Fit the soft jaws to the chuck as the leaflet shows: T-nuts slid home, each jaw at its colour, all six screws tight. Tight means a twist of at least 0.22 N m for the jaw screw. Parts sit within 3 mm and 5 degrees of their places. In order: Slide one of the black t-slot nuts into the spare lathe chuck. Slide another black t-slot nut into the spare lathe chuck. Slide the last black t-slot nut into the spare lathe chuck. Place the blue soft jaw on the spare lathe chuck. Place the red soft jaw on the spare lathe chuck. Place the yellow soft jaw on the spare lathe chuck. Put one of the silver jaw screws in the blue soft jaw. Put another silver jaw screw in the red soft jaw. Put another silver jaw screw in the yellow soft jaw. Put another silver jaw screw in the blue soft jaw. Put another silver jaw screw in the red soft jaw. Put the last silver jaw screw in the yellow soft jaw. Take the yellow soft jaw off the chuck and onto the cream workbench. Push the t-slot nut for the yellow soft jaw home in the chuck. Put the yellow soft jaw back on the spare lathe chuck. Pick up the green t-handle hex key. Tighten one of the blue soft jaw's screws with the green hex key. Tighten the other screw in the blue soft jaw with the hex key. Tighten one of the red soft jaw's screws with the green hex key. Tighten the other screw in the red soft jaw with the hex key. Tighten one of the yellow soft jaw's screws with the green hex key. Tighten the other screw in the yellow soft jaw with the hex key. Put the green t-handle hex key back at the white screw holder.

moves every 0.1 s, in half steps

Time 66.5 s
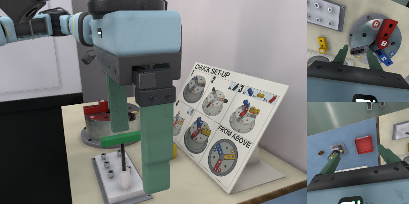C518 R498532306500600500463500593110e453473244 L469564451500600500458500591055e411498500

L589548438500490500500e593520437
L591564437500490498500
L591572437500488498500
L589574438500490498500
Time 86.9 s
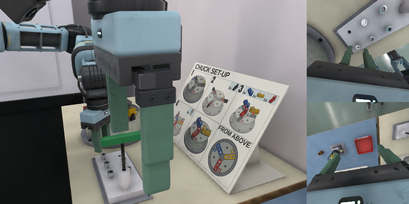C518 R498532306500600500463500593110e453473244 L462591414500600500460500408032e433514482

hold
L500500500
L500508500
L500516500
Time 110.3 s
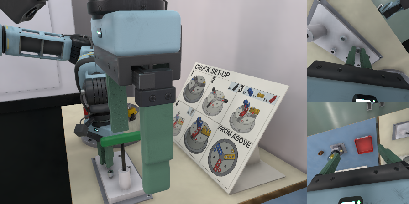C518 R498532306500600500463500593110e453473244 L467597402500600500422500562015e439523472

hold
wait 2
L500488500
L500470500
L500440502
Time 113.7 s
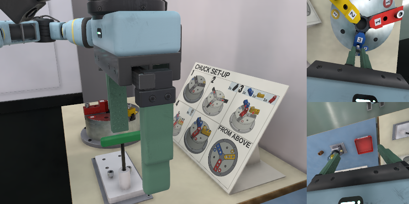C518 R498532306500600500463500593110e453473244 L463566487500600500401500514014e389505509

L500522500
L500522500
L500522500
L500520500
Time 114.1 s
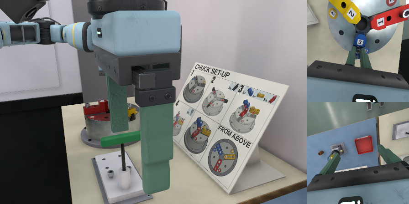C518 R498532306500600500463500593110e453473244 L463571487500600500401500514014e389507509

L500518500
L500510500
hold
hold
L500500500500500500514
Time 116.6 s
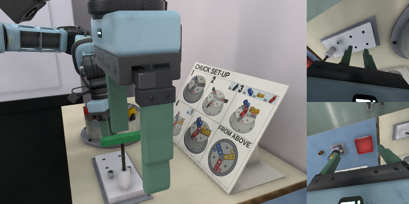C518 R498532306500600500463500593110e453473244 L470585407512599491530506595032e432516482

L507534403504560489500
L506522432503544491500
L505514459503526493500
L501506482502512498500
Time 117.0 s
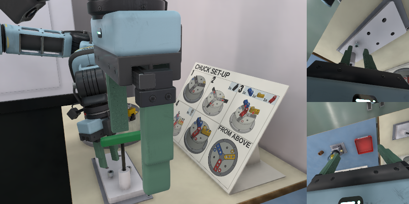C518 R498532306500600500463500593110e453473244 L471590391515598489561500579032e441519470

hold
hold
hold
hold
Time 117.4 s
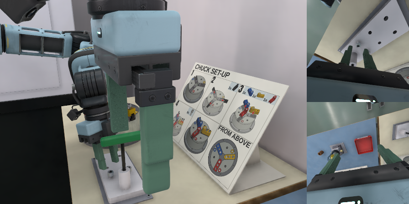C518 R498532306500600500463500593110e453473244 L471590391515598489562500578032e441519469

L502510500
L502520502
L500524502
L500524500500500498500
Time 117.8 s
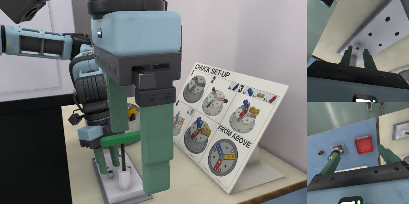C518 R498532306500600500463500593110e453473244 L471594391515598488562500578032e441521469

L500520500
L500514500
L500508500
hold
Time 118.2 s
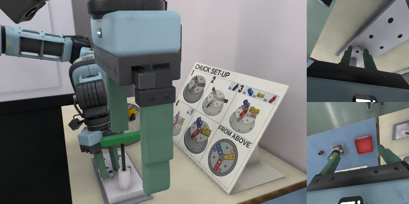C518 R498532306500600500463500593110e453473243 L471597391515598488562500578032e441523469

hold
L500500500500500500492
hold
hold
hold
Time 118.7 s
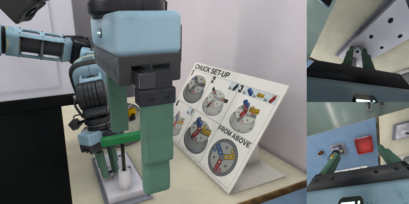C518 R498532306500600500463500593110e453473244 L471597391515598488562500578024e441523469

L500500500500500500476
hold
hold
hold
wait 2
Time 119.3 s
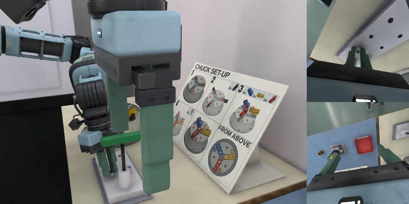C518 R498532306500600500463500593110e453473244 L471597391515598488562500578015e441523469

L500486500
L500466500
L499436504
L496410511500496502500
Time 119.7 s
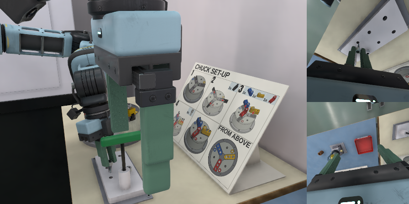C518 R498532306500600500463500593110e453473244 L471587392515598488562500579015e441519470

L487390533500488502500e486428535
L477386557500480502500
L470398586500470502500
L464418608501460504500
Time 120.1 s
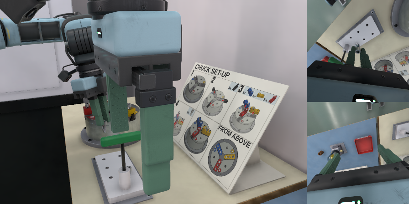C518 R498532306500600500463500593110e453473243 L466563407516598492546500589015e434504481

L460448617501452504500
L458476619501448504500
L460494619500446502500e401492570
L460500619502444500500
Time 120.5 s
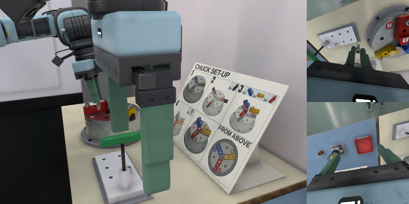C518 R498532306500600500463500593110e453473243 L457558433517598498508500600015e413500499

L460500619502446500500
L460500619500450500500
L462502610500456498500
L466504597502464498500
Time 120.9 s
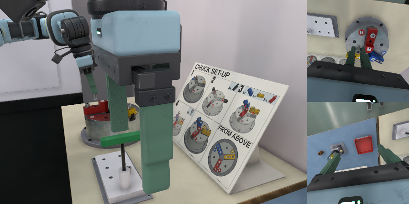C518 R498532306500600500463500593110e453473243 L449558458518598505472501596015e388502509

L476510569502476500500
L487518541502486500500
L495522519
L499520506500498500500
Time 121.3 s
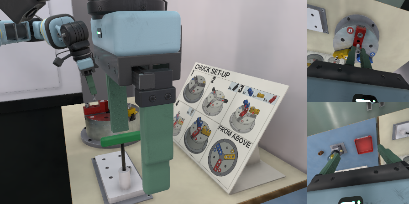C518 R498532306500600500463500593110e453473243 L446562466518598507463500593015e377504511

L500512500
hold
hold
hold
L502512500e502496500
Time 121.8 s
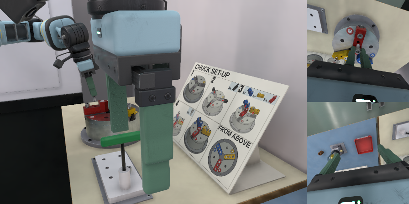C518 R498532306500600500463500593110e453473244 L446563466518598507463500593015e377505511

L502522500
L502522500
L500520500
L500522500
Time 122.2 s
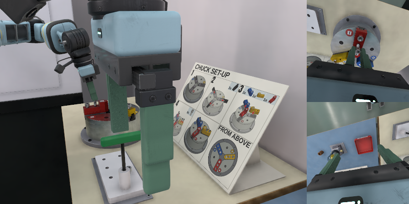C518 R498532306500600500463500593110e453473244 L446568466518598507463500593015e378506511

L500524500
L500520500
L500514500
L500508500
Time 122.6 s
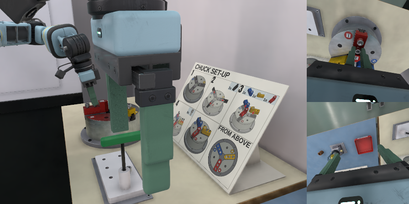C518 R498532306500600500463500593110e453473244 L446572465517598507463500593015e378507511

hold
hold
L502502500500500500514
L500500500
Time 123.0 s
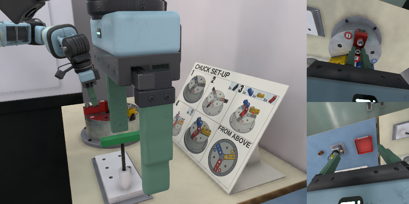C518 R498532306500600500463500593110e453473244 L446572465517598508463499593016e378507511

hold
L500496500
L500484500
L500472498498498500500
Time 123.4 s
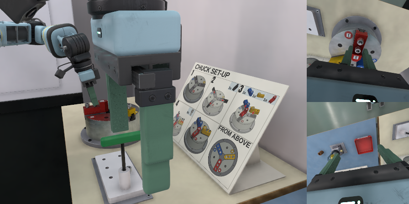C518 R498532306500600500463500593110e453473244 L446571465518598507463500593029e378507511

L503466493496484499500
L506468489492466499500
L510480478486438500500
L518494466480414500500e542494495
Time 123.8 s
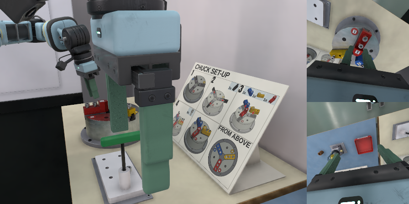C518 R497532306500600500463500593110e453473244 L447564463516598506439506579029e381505511

L525500455478406502500
L529500446480406501500
L532500440480404503500
L533502435480404503500
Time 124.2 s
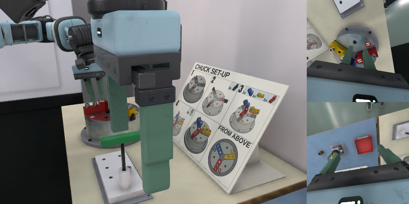C518 R498532306500600500463500593110e453474243 L454565451512599501402512517029e395506508

L535500435483404505500e572502471
L535500433483404507500e570500469
L535498433483402507500e567502466
L535502433483400509503
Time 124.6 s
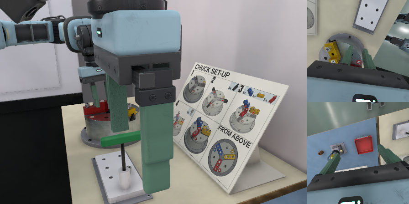C518 R498532306500600500463500593110e453473244 L461565436508600496417505445029e411506501

L537500433485398509500
L537500431486398511500
L537498431488400512500
L537500433488400514500e556502450
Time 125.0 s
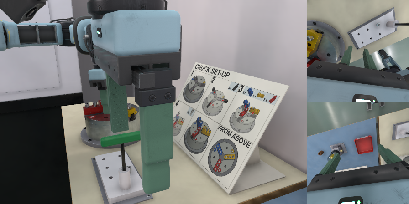C518 R498532306500600500463500593110e453473244 L470564421505600491479493402032e425509491

L537502433488398514500
L537504433491398516500
L533520433491400518500
L532542438491400518500
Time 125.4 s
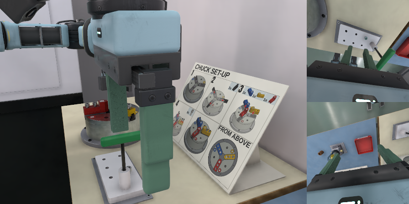C518 R498532306500600500463500593110e453473244 L477567406501599487554488417032e436511479

L528566448493400519500
L523582459495404519500
L516580473497422517500
L509568482496446511500
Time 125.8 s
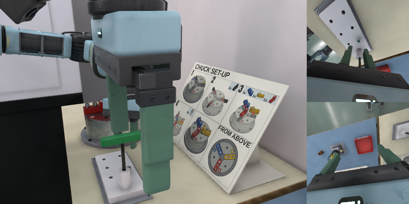C518 R498532306500600500463500593110e453473244 L482583396497598482596498472032e440522470

L505548491499470506500
L502530498500490502500
L502514500
hold
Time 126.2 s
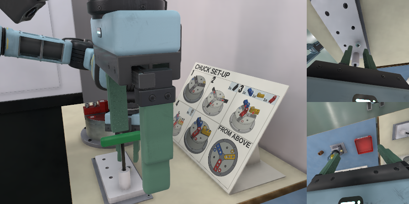C518 R498532306500600500463500593110e453473244 L483590395497598481599500485032e440526468

hold
L498510502
L498520502500498500500
L500524500
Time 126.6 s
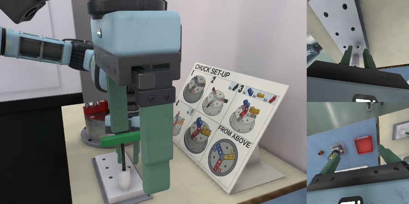C518 R498532306500600500463500593110e453473244 L483593395497598481599500486032e440528468

L500524500
L500522500
L500514500
L500506500
